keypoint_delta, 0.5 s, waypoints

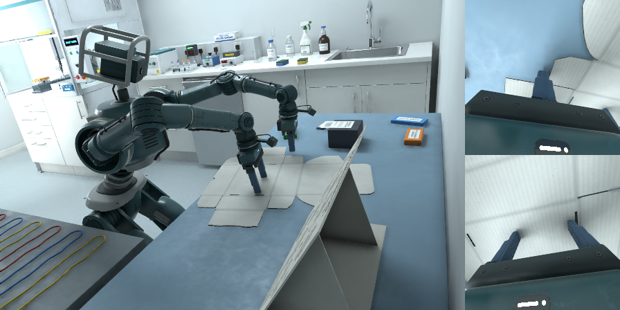R 11 529 1051, 16 99 -4, -26 0 -97, 96. L 150 519 1272, 1 100 0, -25 0 -97, 0. Base. Camera 546, -6 37 93, 99 15 0

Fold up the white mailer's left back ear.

R493517502496502505494501496 L505507498496501495499501504 B500500500
